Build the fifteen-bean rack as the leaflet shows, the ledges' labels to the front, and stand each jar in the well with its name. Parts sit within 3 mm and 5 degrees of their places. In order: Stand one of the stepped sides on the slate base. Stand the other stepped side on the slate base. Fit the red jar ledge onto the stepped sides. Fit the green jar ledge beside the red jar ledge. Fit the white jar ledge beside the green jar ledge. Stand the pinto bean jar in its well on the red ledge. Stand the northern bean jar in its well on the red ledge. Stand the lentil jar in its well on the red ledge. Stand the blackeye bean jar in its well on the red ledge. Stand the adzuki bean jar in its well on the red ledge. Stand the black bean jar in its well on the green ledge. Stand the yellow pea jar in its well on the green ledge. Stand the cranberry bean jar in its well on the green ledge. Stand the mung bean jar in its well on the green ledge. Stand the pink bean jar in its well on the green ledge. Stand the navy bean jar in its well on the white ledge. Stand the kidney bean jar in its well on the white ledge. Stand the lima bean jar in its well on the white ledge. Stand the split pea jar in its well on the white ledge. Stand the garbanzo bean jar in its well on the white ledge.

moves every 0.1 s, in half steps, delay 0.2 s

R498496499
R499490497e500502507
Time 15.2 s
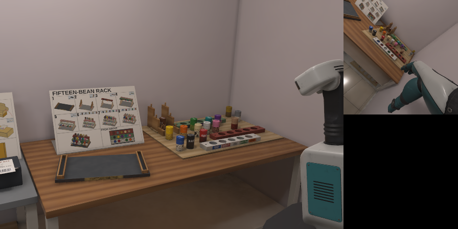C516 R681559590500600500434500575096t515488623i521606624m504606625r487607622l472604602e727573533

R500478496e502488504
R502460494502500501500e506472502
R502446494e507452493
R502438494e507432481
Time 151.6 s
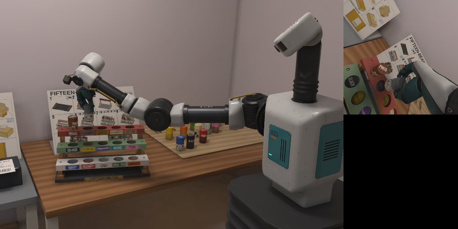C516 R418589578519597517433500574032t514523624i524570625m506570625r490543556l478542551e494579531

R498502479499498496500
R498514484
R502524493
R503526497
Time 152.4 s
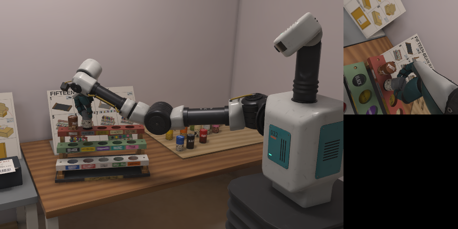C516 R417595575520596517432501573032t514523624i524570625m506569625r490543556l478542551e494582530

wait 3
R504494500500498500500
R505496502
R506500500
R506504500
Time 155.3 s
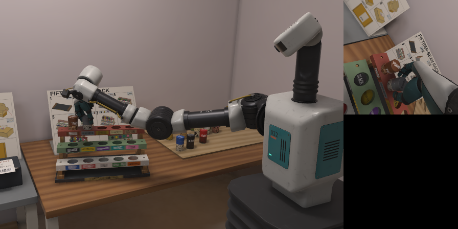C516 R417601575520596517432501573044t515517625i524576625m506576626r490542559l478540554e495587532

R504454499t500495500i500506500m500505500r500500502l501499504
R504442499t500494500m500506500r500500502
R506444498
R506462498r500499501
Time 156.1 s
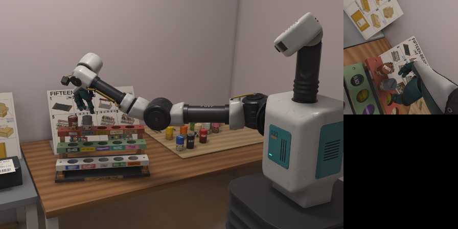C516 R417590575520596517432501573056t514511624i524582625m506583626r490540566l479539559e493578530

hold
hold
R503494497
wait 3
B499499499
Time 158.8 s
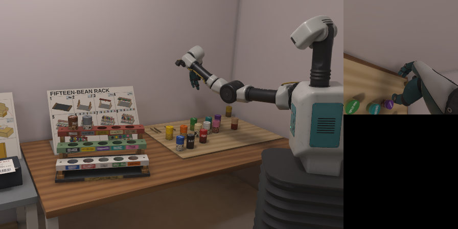C516 R547590721526596502487502599056t514511624i524582625m506583626r490540566l479539559e582577639

B486484472
B489488479
B493492486
hold
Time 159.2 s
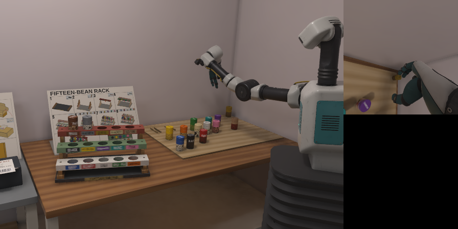C516 R572589733526596500496501600056t514511624i524582625m506583626r490540566l479539559e599577649

hold
hold
hold
hold
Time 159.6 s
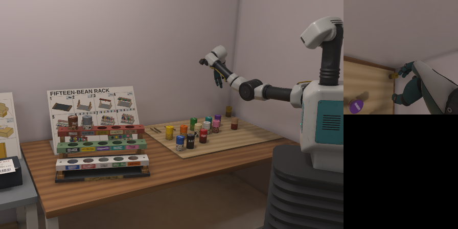C516 R574589734527596500497501600056t514511624i524582625m506583626r490540566l479539559e601577650

hold
hold
hold
hold
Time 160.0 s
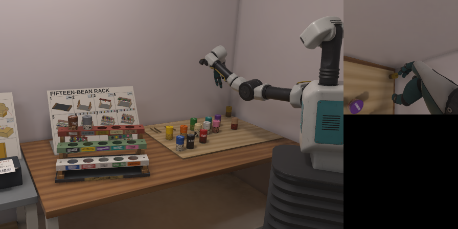C516 R575590735526596499497501600056t514511624i524582625m506583626r490540566l479539559e602577650

R512508508501492498500
R522524523503482495500
R536544539505472491500
R542554549505466489500
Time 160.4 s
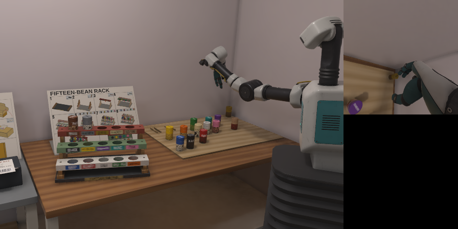C516 R576592737528596502491501600056t514511624i524582625m506583626r490540566l479539559e604580651

R544558554505462489500
R544558554505462489500
R545560552505462489500
R547562553507462490500
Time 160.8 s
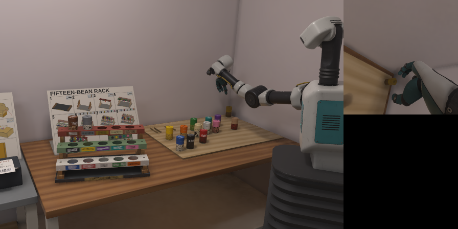C516 R585604749534593513466499594056t514511624i524582625m506583626r490540566l479539559e614588656

R547560553507460490500
R545556552505462489500
R537546542505470491500
R527534527505478496500
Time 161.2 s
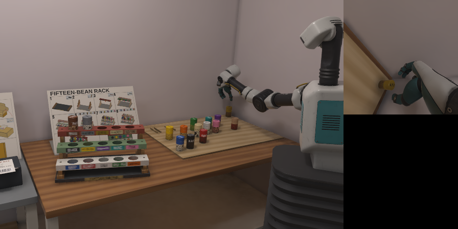C516 R594617761536590526442500582056t514511624i524582625m506583626r490540566l479539559e624592659

R514516512504488497500
R508502502
hold
hold
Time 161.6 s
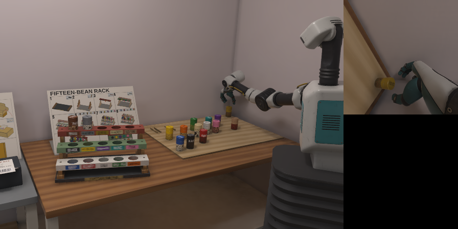C516 R597622766536588531434500575056t514511624i524582625m506583626r490540566l479539559e625591660

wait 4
R504496493
hold
hold
R503494495
R503496495
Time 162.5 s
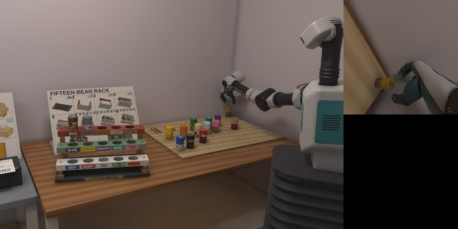C516 R597622766536588531434500575056t514511624i524582625m506583626r490540566l479539559e626591660

R503510495
R503528495
R503540495
R503542495t501505500i500495500m500495500
R504534493
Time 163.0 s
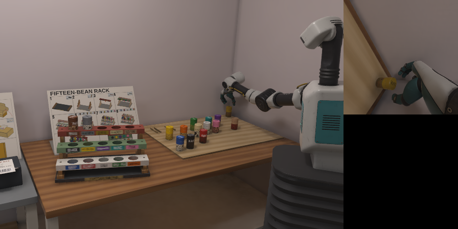C516 R597626766536588531434500575056t514511624i524582625m506583626r490540566l479539559e626593660

R501520494t500505500i500495500m500495500
R503506495t500504500i500495500m500495500
Rt500504500i500495500m500495500
Rt500504500i500495500m500495500
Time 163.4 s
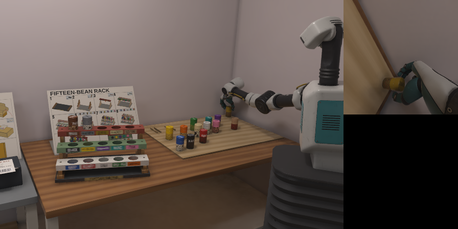C516 R597633766536588531434500575046t515516624i524576625m506577626r490540566l479539559e625594659

Rt500504500i500495500m500494500
Rt500504500i500495500m500495500
Rt500505500i500495500m500494500
Rt500503499i499499500m500498499
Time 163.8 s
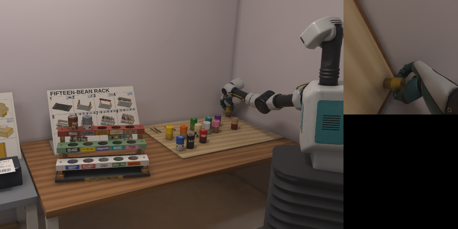C516 R597634766536588531434500575035t515520625i524570625m506571626r490540566l479539559e626594659

Rt501510498i499497499m500496498r500500499l500500499
Rt501517496i499494498m500494497r500500497l500500497
Rt501518496i499492498m500492497l501500497
Rt501518496i499491498m500491497r500500497
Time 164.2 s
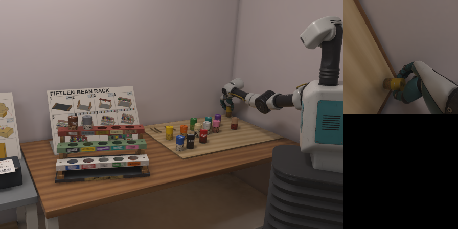C516 R597634766536588531434500575033t515521624i524569625m506569625r490540565l479539559e626594659

R502482492r500500497l501501497
R502462492
R495438479500506500500r500500497l500500498
R478418460499514502500r500501497l500500498
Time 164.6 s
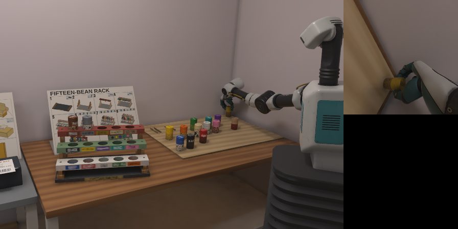C516 R597632766536588531434500575032t515522624i524569625m506569625r490540561l479539555e626594659

R462414438500524500500
R450418423500532500500
R443428414500534500500r499501498l500501499
R442430412500536500500
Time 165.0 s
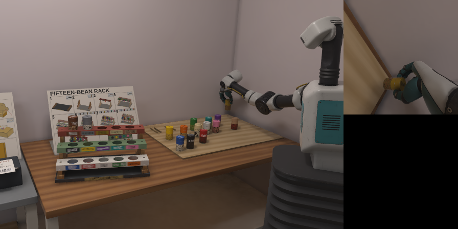C516 R592617757539588527443500582032t515522624i524569625m506569625r490541558l479540553e623596657

R444430413500536500500
R445430415498536499500r500501499l500501499
R443430414498536499500
R443430414498536499500
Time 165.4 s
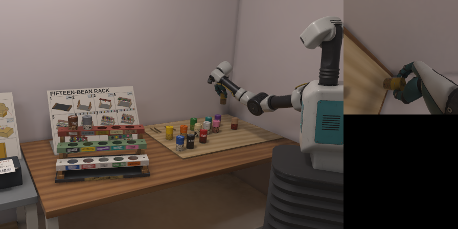C516 R580604740544588517465499594032t515522624i524569625m506569625r490542557l478541552e609594651

R448436422500532500500
R459450439500526500500
R477468461500516500500
R492482480
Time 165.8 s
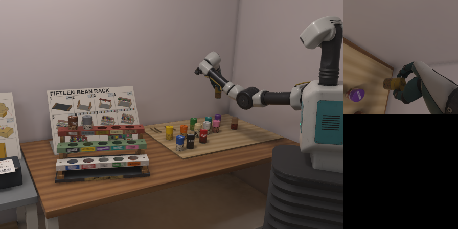C516 R569591724546589506488500599032t515522624i524569625m506569625r490542556l478541551e595583643

hold
hold
hold
hold
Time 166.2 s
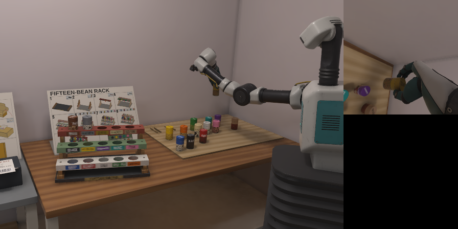C516 R567589721547588503493500600032t515522624i524569625m506569625r490542556l478541551e593582642

hold
R501496498
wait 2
R502496496
hold
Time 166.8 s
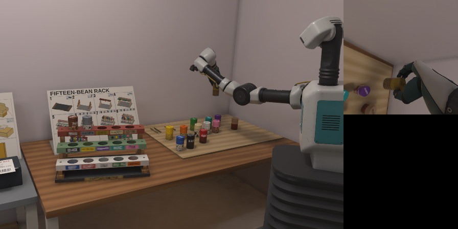C516 R567589721547588503493500600032t515522624i524569625m506569625r490542556l478541551e593581642

hold
B501502501
B504507504
B508514509
B513523514
B517530518
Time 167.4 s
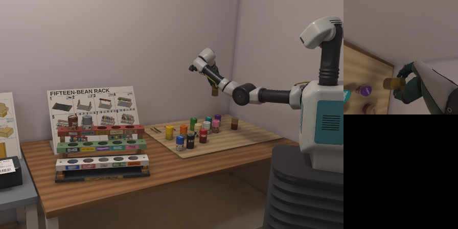C516 R563589718546589504492500600032t515522624i524569625m506569625r490542556l478541551e589581638

B521537522
B524543526
B527548529
B529552532
